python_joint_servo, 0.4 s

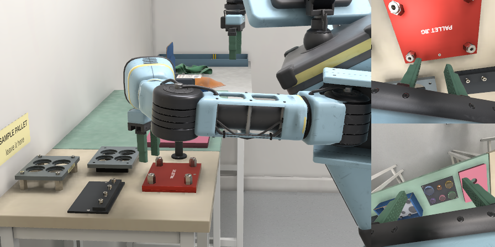R joints 25 120 28 110 126 -99 31, 375 -398 247, 0 0 -100, 0 100 0, 110. L joints 123 24 -87 92 95 -95 53, 522 89 61, -1 0 -100, 26 97 0, 46. Torso joints 385. Base. Camera 127 1398 511, 22 -94 -26, -98 -22 -2
right.servo_j([0.435, 2.088, 0.481, 1.926, 2.200, -1.724, 0.550])
right.gripper.move(0.110)
left.servo_j([2.150, 0.424, -1.524, 1.608, 1.656, -1.652, 0.925])
left.gripper.move(0.046)
torso.move(0.385)
base.move(0.000, 0.000, 0.000)

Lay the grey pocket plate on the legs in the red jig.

right.servo_j([0.436, 2.087, 0.481, 1.926, 2.200, -1.724, 0.550])
left.servo_j([2.134, 0.146, -1.515, 1.086, 1.599, -1.659, 0.387])
